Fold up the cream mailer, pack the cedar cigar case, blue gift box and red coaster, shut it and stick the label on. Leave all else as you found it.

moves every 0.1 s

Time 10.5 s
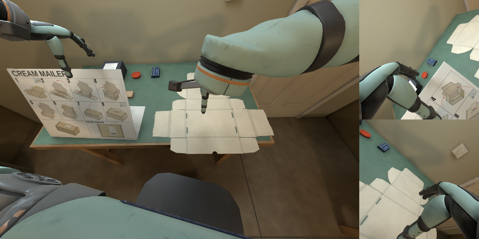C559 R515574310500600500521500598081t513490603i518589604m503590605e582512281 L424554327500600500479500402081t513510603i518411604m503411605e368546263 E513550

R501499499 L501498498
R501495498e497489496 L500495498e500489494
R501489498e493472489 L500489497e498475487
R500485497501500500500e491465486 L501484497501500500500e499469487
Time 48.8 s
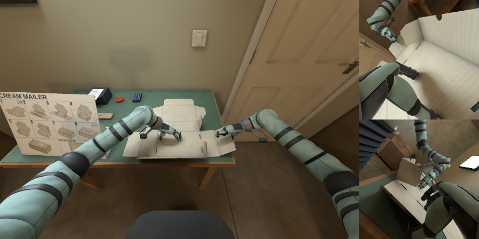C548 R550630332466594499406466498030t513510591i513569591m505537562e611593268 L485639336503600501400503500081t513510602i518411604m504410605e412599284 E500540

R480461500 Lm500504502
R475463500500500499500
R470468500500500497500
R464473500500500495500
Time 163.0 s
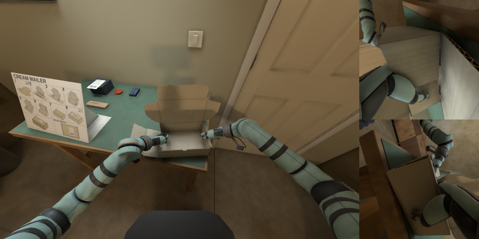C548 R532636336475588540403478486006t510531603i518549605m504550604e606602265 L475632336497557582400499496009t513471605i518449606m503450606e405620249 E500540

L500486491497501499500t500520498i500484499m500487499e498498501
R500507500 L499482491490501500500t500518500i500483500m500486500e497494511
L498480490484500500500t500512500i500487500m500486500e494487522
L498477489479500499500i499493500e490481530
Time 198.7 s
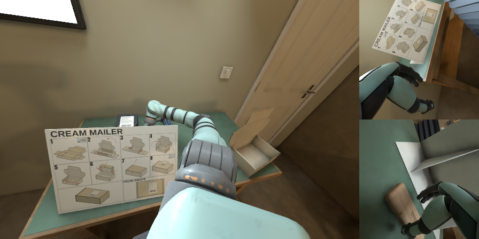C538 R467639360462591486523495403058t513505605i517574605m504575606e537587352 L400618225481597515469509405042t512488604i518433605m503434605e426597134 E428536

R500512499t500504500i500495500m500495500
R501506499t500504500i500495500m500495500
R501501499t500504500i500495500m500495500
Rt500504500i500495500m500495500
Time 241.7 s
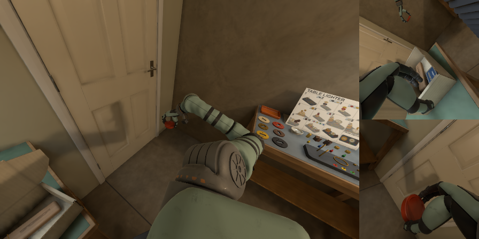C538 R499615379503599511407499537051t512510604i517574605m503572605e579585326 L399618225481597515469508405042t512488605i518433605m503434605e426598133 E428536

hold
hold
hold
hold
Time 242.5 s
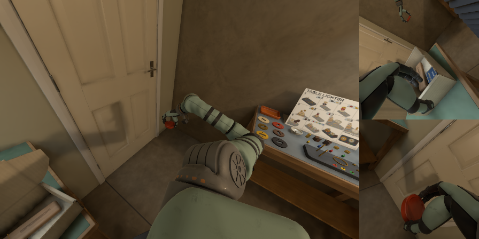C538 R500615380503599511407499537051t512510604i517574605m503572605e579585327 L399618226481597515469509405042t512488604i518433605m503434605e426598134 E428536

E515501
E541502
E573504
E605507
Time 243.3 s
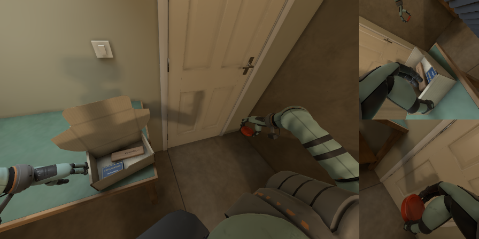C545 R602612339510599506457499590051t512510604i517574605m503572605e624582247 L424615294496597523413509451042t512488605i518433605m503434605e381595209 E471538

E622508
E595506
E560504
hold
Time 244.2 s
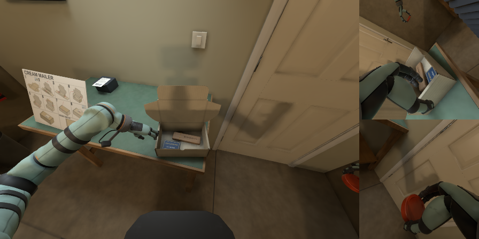C548 R642611277512599500505499600051t512510604i517574605m503572605e618581185 L464614322508597522400509499042t512488605i518433605m503434605e386594267 E500540

R491498504500498500500 L497497500497498499500
R481499509500496501500 L494495502494495498500
R470499516500493501500 L491494504491492498500
R460499521499490502500 L489493505487490497500
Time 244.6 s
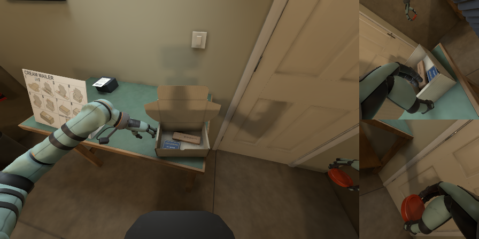C548 R632611282511599501497500600051t512510604i517574605m503572605e619580187 L461612323509599512401511488042t512488605i518433605m503434605e385592268 E500540

R455499524499489502500 L487492506486489496500
R453499525500489502500e512500525 L486491506485489496500
R453499524500489503500e512501529 L486491506485488496500
R453498524500488503500 L487491506485488496500
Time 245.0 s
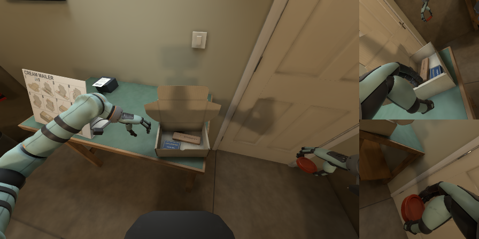C548 R611612293507600501480501598051t512510604i517574605m503572605e625579197 L456609325515598491406512468042t512488605i518433605m503434605e383586269 E500540

R453499525499488503500 L486492506485488497500
R453499525499489503500 L486492506485488497500
R453498525499489502500e511493545 L487492506486489496500
R452498524500488502500e507495548 L487493506486489495500
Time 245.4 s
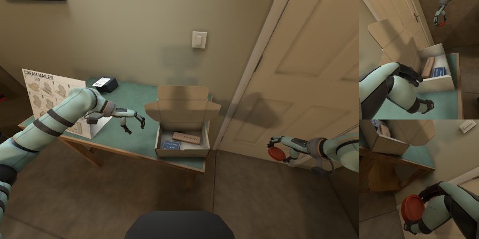C548 R590612304505600499463502593051t512510604i517574605m503572605e631575216 L450606328524593472414507450042t512488605i518433605m503434605e381582269 E500540

R452497522500488502500e503496550 L488494508486488494500
R451496520500489501500e499500552 L491495509487487492500
R450496518500489499500t503528494e494507553 L493497511488487490500
R449495517500489499500e488513554 L494498512489487489500
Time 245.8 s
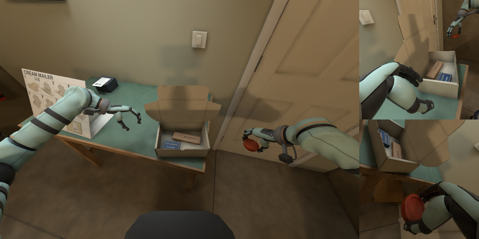C548 R569611313506600499448504585051t512510604i517574605m503572605e631575238 L447604332543581461426506433042t512488605i518433605m503434605e380581269 E500540

R449494516501489499500e481518554 L495498512490487488500
R448495515501489499500e476520553 L496499512490487488500
R447496513501489499500e471519550 L496499512490487488500
R447497511502490499500e467518546 L496499512489487488500
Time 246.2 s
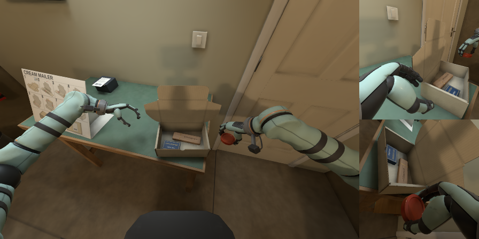C548 R546611319509600501435505576051t512510604i517574605m503572605e620583262 L446604338565565459442506418042t512488604i518433605m503434605e382584268 E500540

R447498509503490500500e465517541 L495499511489487488500
R447499508503490500500e463516538 L496499511490487488500
R447499507503491500500e460513535 L497499510491489490500
R448499507503491500500e458511531 L497499507493491492500
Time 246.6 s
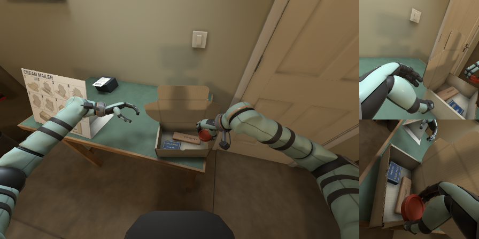C548 R523611323510599506425503566051t512510604i517574605m503572605e604589279 L445603343581546464459501409042t512488604i518433605m503434605e383588267 E500540

R448499507504491500500e456510528 L499498504496494495500
R448500507504491500500e455508524 L500498501498497498500
R448500507503491500500
R451499507503491500500
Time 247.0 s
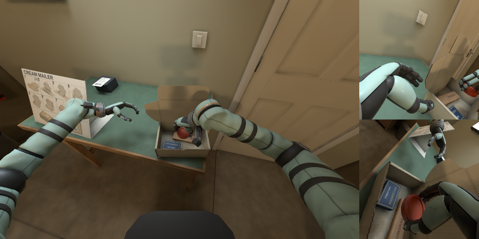C548 R500611327510599512417502555051t512510604i517574605m503572605e585591290 L444603344584542466463500407042t512488604i518433605m503434605e383588266 E500540

R462499505503493500500
R475499503502496501500
R489498501501498501500
R498498499501499501500
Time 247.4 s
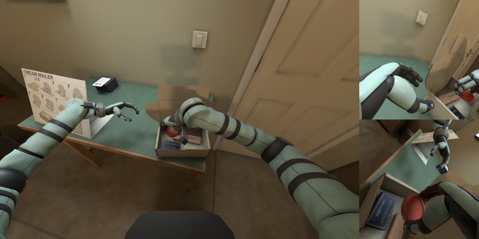C548 R491611329509599514414501550051t512510604i517574605m503572605e575591294 L444603344584543466462500407042t512488604i518433605m503434605e383589266 E500540

hold
hold
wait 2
R502499499 L502498499
R503499499
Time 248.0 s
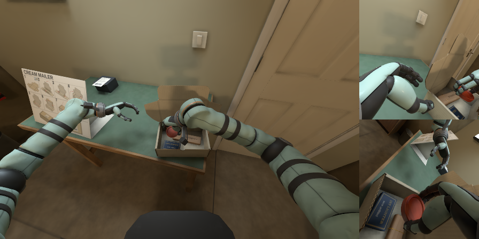C548 R491612328509599515413500550051t512510604i517574605m503572605e575591293 L444603344584543466462500407042t512488604i518433605m503434605e383589266 E500540

L502498499
hold
hold
R501506499
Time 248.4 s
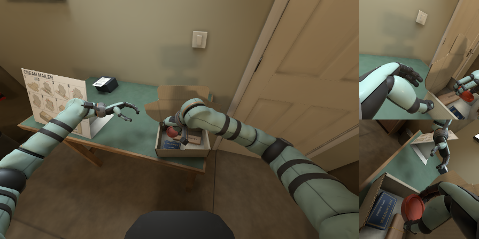C548 R491612329509599515413500550051t512510604i517574605m503572605e575591293 L445603344584543466462500407042t512488604i518433605m503434605e383589266 E500540

R501514499
R501522499
R501527499
R501528499
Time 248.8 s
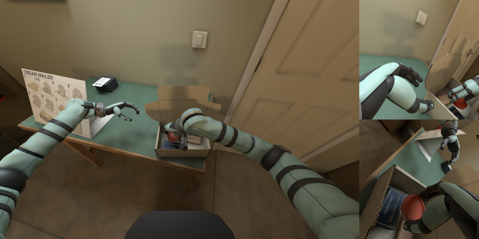C548 R491623329509599515413500550051t512510604i517574605m503572605e575597290 L445603344584543466462500407042t512488604i518433605m503434605e383589266 E500540

R501527499
R501520498
R501512498
R501508499
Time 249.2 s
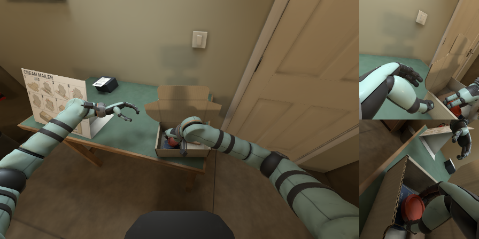C548 R491632329509599515413500550051t512510604i517574605m503572605e576601286 L445603344584543466462500407042t512488604i518433605m503434605e383589266 E500540

R501505500
R501502499
hold
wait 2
Rt501515498i500491500m501495499
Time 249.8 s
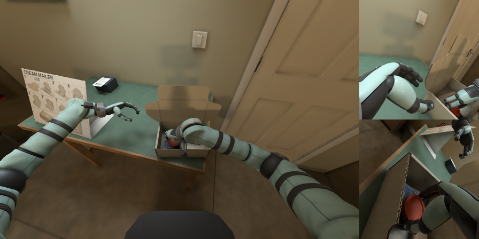C548 R491633329509599515413500550051t512510604i517574605m503572605e576602286 L445603344584543466462500407042t512488604i518433605m503434605e383589266 E500540

Rt499500500i500499500m500499500
Rt500499500i500501500m500501500
Rt500499500i500502500m500502500
Rt500499500i500502500m500502500
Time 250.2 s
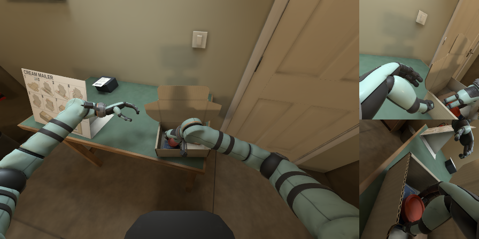C548 R491633329509599515413500550056t512507604i518576605m503574605e576602286 L445603344584543466462500407042t512488604i518433605m503434605e383589266 E500540

Rt500498500i500503500m500503500
Rt501490500i500508500m500508500
Rt501488500m500510500
Rt500491500i500506500m500506500
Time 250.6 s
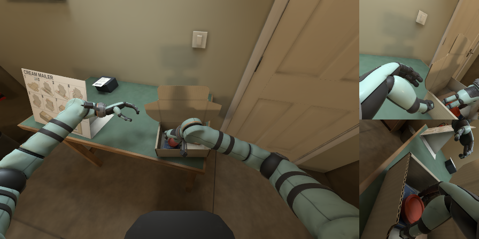C548 R491633329509599515413500550074t513497605i518584605m503583605e576602286 L445603344584543466462500407042t512488604i518433605m503434605e383589266 E500540

Rt500497500i500501500
R500498499i500498500m500499500
hold
hold
hold
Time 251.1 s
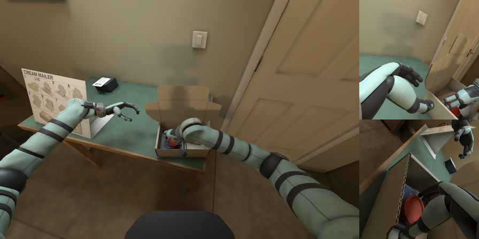C548 R491633329509599515413500550075t513496605i518583605m503583605e575602286 L445603344584543466462500407042t512488604i518433605m503434605e383589266 E500540

R501497499
R501494499
R500488499
R500481498
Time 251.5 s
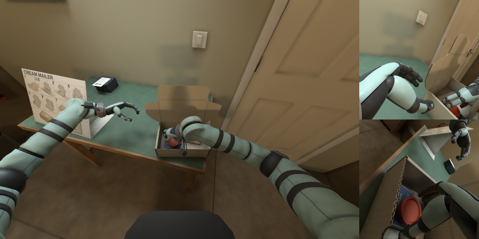C548 R491630328509599515413500550074t513496605i518583605m503582605e575601287 L445603344584543466462500407042t512488604i518433605m503434605e383589266 E500540

R501473499e498491508
R501464499
R501461499
R501465499
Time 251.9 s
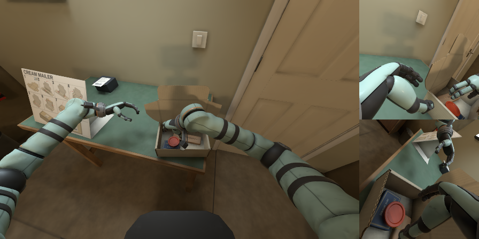C548 R491615328509598515413500550074t513496605i518583605m503582605e575595291 L445603344584543466462500407042t512488604i518433605m503434605e383589266 E500540

R501476499
R501489499
hold
hold
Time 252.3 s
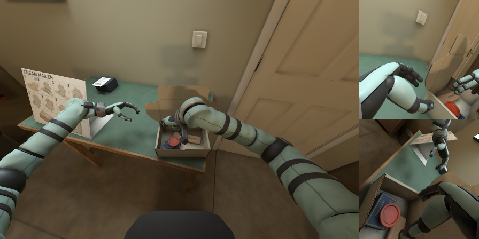C548 R491611328509599515413500550074t513496605i518583605m503582605e575591294 L445603344584543466462500407042t512488604i518433605m503434605e383588266 E500540

R510500496499496501500t500502500i500497500m500497500 Lt500503500i500498500m500497500
R521501492497491501500t500508500i500492500m500492500 Lt500507500i500494500m500493500
R534502488493486502500t500507500i500495500m500497500
R544504486491481504500t500508501i500495501m500497500e540503479 L502498500500500499500
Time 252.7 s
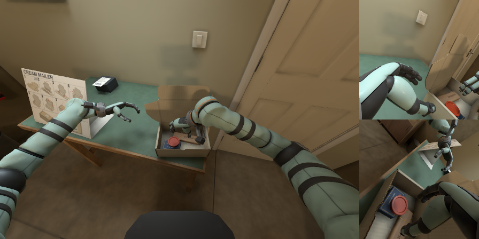C548 R499612325505599511408501539063t513502605i518577605m503577605e584591290 L445603344584542466462500407052t512493605i518428605m503428605e383588266 E500540

R542510487491482504500t500500499i500499500m500498500e535507477 L503498505
R533517489493486503500t500502500i500497500m500495500 L504498512
R519527493496492501500m500495500 L505499522
R508534497498497500500t500503500i500497500 L507498531
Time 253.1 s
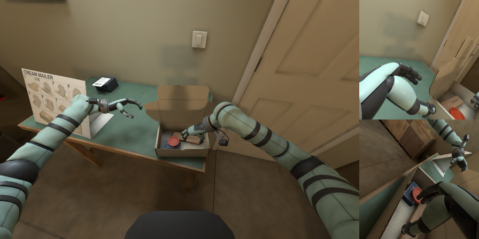C548 R513622321499600501402499518056t513505605i518574606m503573605e595596281 L446603352584541466462500407055t512494605i518427605m503427605e387589272 E500540

R503535499t500510500i500495500m500497500 L509499532
R501531499t500500499i500499500m500499500 L511498527
R500522498t500503500i500498500m500498500 L514498517
R501513498500500500500t500497500i500501500m500501500 L517498508
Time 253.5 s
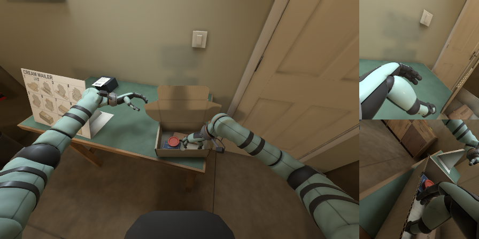C548 R513634320499600500402499518049t513509605i518571606m503571605e594602275 L451603363584541465462500408055t512494605i518427605m503427605e397586283 E500540

R501508499m500501500 L517497503
R500506499e495506497 L517498501
R500505499 L518499500
R500505499 L517498500
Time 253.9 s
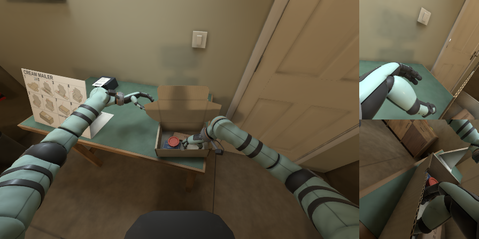C548 R513638321499600500402499518052t513507605i518571606m503572605e593605274 L459603364584542466462500407055t512494605i518427605m503427605e401587285 E500540

R500504499 L513498500
R500502499 L509498499
L505498499
hold
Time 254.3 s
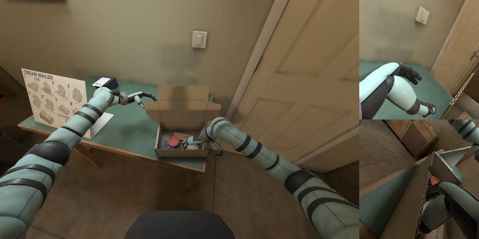C548 R513639321499600500402499518052t513507605i518571606m503572605e593605273 L462603364584542466462500407055t512494605i518427605m503427605e402587286 E500540

hold
R501500499
R501502499
R501504499i500500499
R501506499
hold
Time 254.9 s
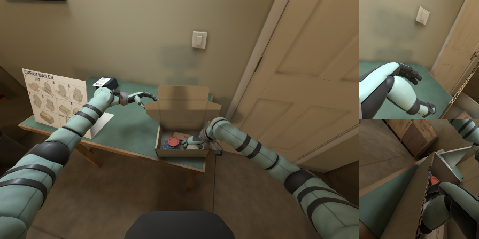C548 R513639321500600501402500518052t512507604i518571605m503571605e593605274 L462603365584542466462500407055t512494605i518427605m503427605e402588286 E500540

hold
R501506500 L502499492
R501507499i500500501 L503499484
Rt500501500 L504499480500500501500
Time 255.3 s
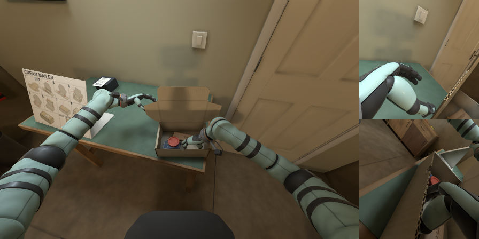C548 R513639321500600501402500518053t513506604i518571605m503571605e592605274 L463603361584542466463500407055t512494605i518427605m503427605e400589284 E500540

Rm500501501 L505500478
L507500478500499500500t501501500
L510500478500498500500
Ri500501500 L513500480500496500500
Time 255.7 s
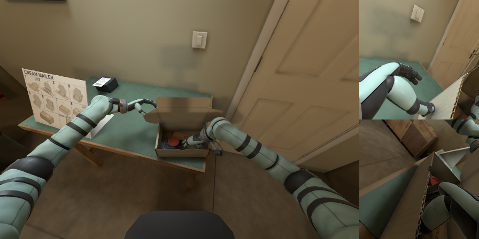C548 R513639321499600501402499518052t513506604i518571605m504571605e593606274 L466604351585543469465500406052t511492604i518427605m503427605e393591276 E500540

Rt500502500m500502501 L517501483500494500500t502504500
L521500488500491500500
L524498494500488500500t503504500
Rt500503500i500502500 L524497500500488499500e497490504
